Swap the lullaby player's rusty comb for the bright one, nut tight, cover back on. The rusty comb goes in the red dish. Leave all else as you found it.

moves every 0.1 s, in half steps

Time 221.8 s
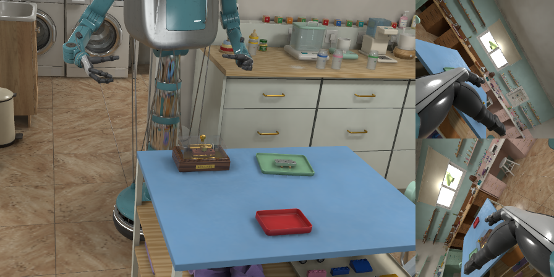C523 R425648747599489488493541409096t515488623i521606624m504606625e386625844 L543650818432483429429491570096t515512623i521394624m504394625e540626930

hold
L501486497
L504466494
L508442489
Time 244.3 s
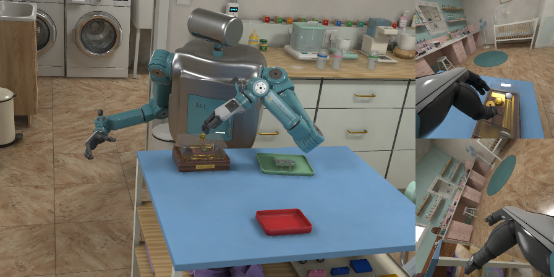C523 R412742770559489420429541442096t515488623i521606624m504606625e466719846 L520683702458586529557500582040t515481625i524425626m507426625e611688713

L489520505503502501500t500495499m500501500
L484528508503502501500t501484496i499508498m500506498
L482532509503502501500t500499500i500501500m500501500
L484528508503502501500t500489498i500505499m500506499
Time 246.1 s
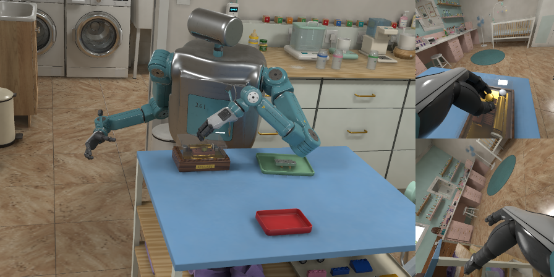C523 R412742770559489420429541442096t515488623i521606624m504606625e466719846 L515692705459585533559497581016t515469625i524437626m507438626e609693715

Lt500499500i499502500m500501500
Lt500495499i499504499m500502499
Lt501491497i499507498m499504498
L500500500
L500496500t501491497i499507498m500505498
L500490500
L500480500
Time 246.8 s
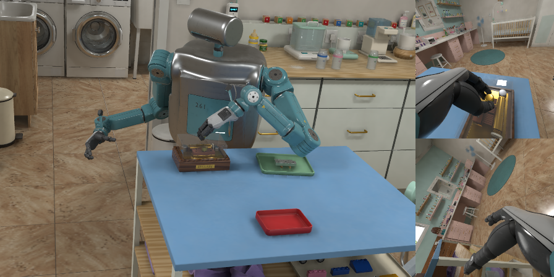C523 R412742770559489420429541442096t515488623i521606624m504606625e466719846 L515691705459585533559497581014t515468624i524438626m506440625e608693714

L500472500t501490498
L500466500
L500460500t501489497
L500456500t502487496i499507498m499505498
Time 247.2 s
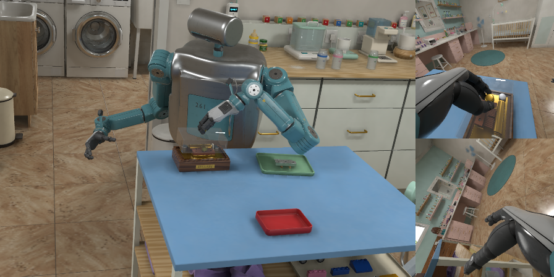C523 R412742770559489420429541442096t515488623i521606624m504606625e466719846 L515684705459585533559497581014t514468625i524439626m507440625e606689711

L502456495
L511460472
L521466449498502501500i499508498
L531480428
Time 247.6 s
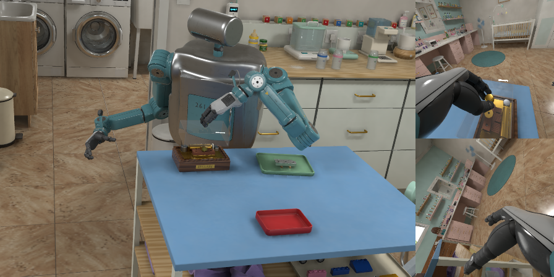C523 R412742770559489420429541442096t515488623i521606624m504606625e466719846 L517676700459585533559498580013t515467624i524438626m506440625e606684709

L536492415497500499500
L538498410
L538502410496498500500
L536516415
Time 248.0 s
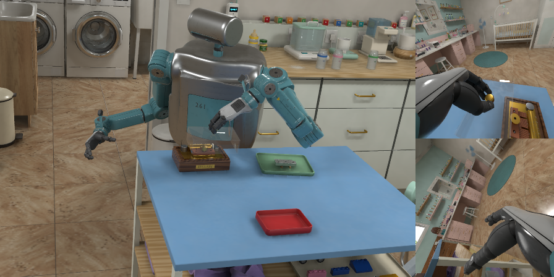C523 R412742770559489420429541442096t515488623i521606624m504606625e466719846 L525675681459586531559499580013t515467624i524438626m506441625e609681709

L532536426497500499500
L521564452497500499500
L509584478
L502582495
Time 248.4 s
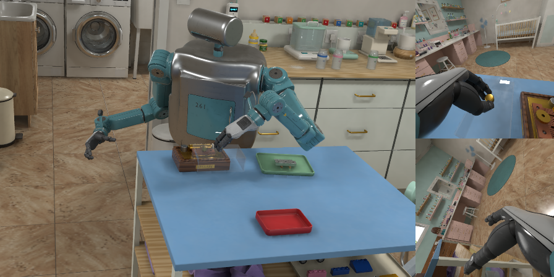C523 R412742770559489420429541442096t515488623i521606624m504606625e466719846 L530687670460586530559500580013t515467624i524438626m506441625e611686712

L502568499
L501550502
L500536500
L498526501
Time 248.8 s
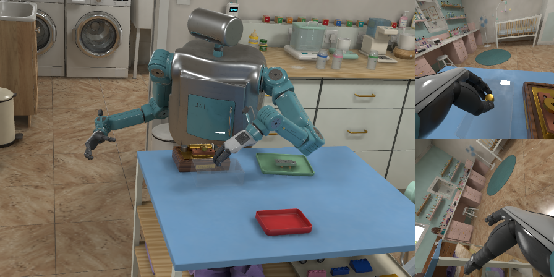C523 R412742770559489420429541442096t515488623i521606624m504606625e466719846 L530699670460587530559500581013t515467624i524438626m506441625e613692716

L500520500
L500514500
L500508500
L500504500
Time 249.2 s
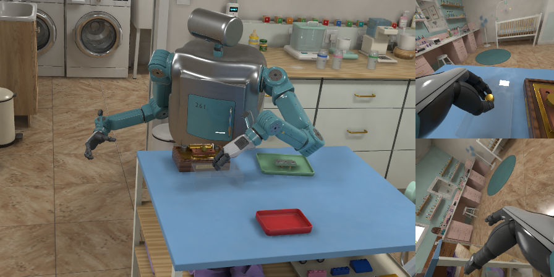C523 R412742770559489420429541442096t515488623i521606624m504606625e466719846 L530703670460587530559500581013t515467624i524438626m506441625e613693717

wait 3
Ri501500500
Ri502500500m501500500
Rm502500500
Rm502500500
Ri501500500
Li498509497m500503499
hold
hold
Rt500505501i500492501m500494500 Lt501494498i499504498m500502499
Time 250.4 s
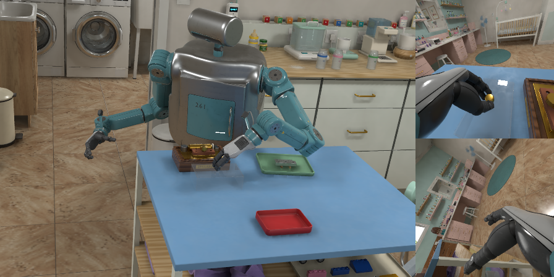C523 R412742770559489420429541442096t515488623i524605624m506606625e466719846 L530703670460587530559500581013t515467624i524439626m506441625e613694717

R501496497t500510501i500486501m500489500 L500498500t500499500i501500500m500501500
R500482482504498504500t500512501i500487500m500488500 L500496500t500501500i500499500m500499500
R499466462512496510500t500513500i500489500m500488500 L500494500t500501500i500498500m500498500
R500446437518494518500t500512500i500488500m500488500e463480525 L500488500t500502500i500498500m500497500
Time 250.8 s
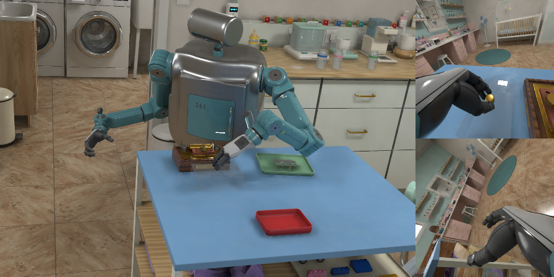C523 R412739766561494421429541443074t515502624i524589625m506593625e465719847 L530702669460587530559500581016t514469625i524437626m506439625e613693717

R500428420522492522500t500512500i500488500m500488500e438474529 L500480500t500502500i500497500m500497500
R500416406526490525500t500512500i500489500m500488500e412474517 L500468500t501508500i500492500m500492500
R501410399527490527500t500510500i500495500m500494500e387474498 L501458502499502498500t501511500i499489500m500488500
R503408398528490529500t500503500i500497500m500495500e368470477 L513446503492506493500
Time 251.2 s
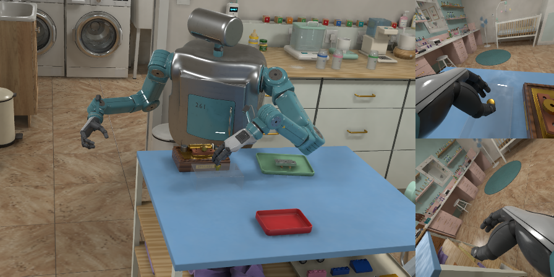C523 R412723747565520427426538445046t515516624i524576625m506578625e447713851 L530696670460587530560500580032t515476625i524429626m506431625e612690715

R507410398528490529500t500503500m500496500e355466447 L527440504480512487500i500496499
R516410398530490528500t500503500i500497500e351456420 L549454509466520477500
R527412402530490528500t501514498i499492499m500493498e351436398 L565476514455528469500
R539420413526492530500t500502500i500499500m500498500e363412392 L568490515454530467500
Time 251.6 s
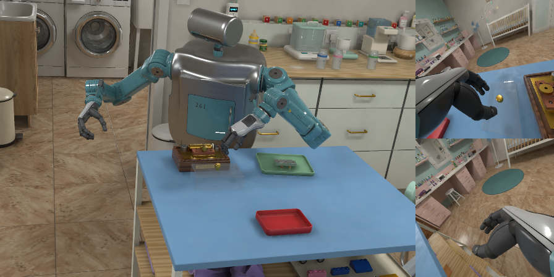C523 R416705726564548440423534446035t515522624i523572625m506573625e415703835 L540687671478597512571507570041t515481625i524425625m506425625e618683714

R551432423523492529500t500497500i500503500m500501500 L565498514457528468500
R548446440521492523500 L553500512464522473500
R536466464515496517500 L536502509476516483500
R530480480508498512500m500501500 L525502505483510488500
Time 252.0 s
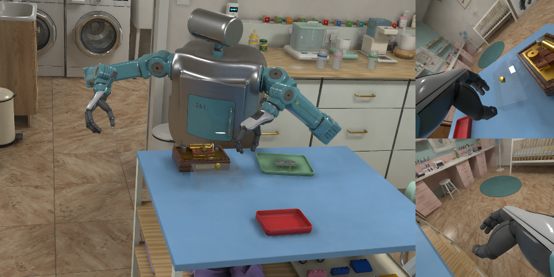C523 R425694713556568452420528447040t515519624i523574625m506574625e394678816 L552687672497599488583509555041t515481625i524425625m506425625e627680719

R528486484506498508500 L521500505486508489500
R528486484506498508500 L521500505486508489500
R528486484506496508500 L521500505487510491500
R531486482508494507500 L521500505487510491500
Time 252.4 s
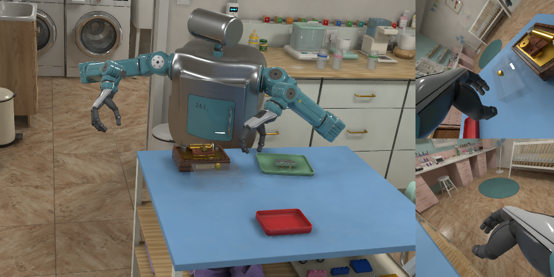C523 R431692710552573456419526447040t515519624i523575625m506575625e393675805 L557687673503597477587509549041t515481625i524425625m506425625e631679722

R541484479510496511500 L525500505483510488500
R571480476513494516500 L538502508475514481500
R600476472516492523500 L547504510469520478500
R615476476517492525500e561486335 L545504509472518480500
